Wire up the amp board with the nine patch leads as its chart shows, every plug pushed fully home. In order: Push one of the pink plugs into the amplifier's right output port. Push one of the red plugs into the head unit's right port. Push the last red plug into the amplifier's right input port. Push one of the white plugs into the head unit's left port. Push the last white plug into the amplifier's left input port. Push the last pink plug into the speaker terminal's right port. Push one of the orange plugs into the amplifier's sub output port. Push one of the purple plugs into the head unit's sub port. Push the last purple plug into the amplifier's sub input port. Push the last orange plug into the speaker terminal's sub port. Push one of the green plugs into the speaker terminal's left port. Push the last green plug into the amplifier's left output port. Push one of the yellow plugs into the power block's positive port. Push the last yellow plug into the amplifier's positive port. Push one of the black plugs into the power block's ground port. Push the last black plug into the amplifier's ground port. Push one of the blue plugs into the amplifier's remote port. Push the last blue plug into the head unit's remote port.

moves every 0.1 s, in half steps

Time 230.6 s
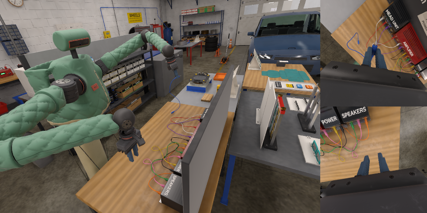C530 R453637374500600500451500413026e334579330 L523607538526596505513501401012e459531653

L498614407495538517500e571564424
L498620411498538516500e569572418
L499622417500538514500e566578417
L498626423501538516500e560582416
L499630427501538516500e556590412
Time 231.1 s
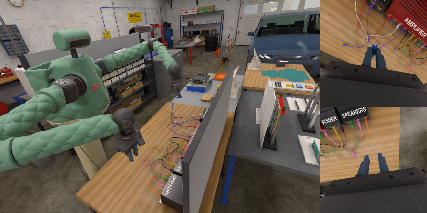C530 R453637374500600500451500413026e334579330 L523640515511599498477501403012e475548634

L501630431502536514500e551592407
L506630436502534512500e546594402
L514632437504530511500e541598395
L533628442503522507500e532596398
L551626445501514504500
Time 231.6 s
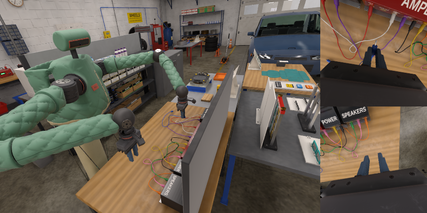C530 R453637374500600500451500413026e334579330 L528675498500600500452500412012e486570611

L562616455
L560600465500502498500
L548576475
L533552485
L517524495
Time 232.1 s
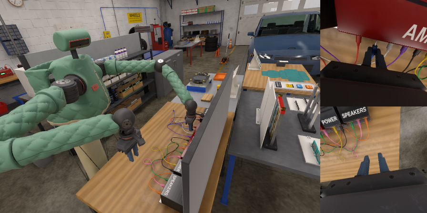C530 R453637374500600500451500413026e334579330 L540697489500600500450500413012e488589594

L506506501
hold
hold
hold
hold
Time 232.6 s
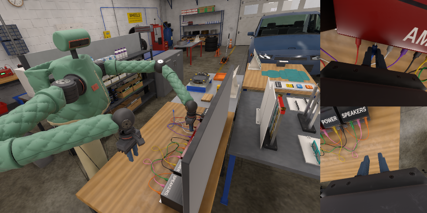C530 R453637374500600500451500413026e334579330 L541697489500600500451500413012e488590593

hold
L502496502
L506496501
L508496499
L507498497
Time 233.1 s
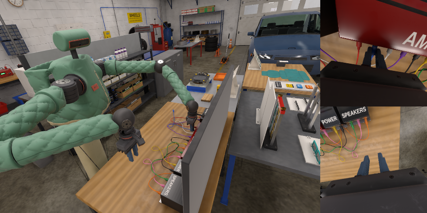C530 R453637374500600500451500413026e334579330 L543697489500600500451500413012e488591592

L507498495
L507496495
L509496497
L509496497
L509496497
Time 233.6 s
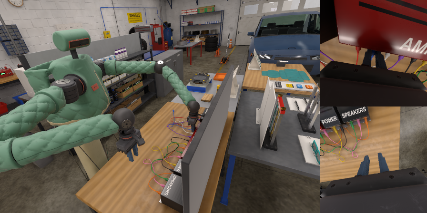C530 R453637374500600500451500413026e334579330 L544697488500600500451500413012e488591590

L511496496
L513496496
L513496494
L511498496
hold
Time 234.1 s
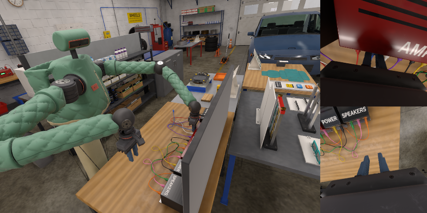C530 R453637374500600500451500413026e334579330 L546697487499600501451500413012e488592588

hold
L504498501
L500498502498500498514
hold
hold
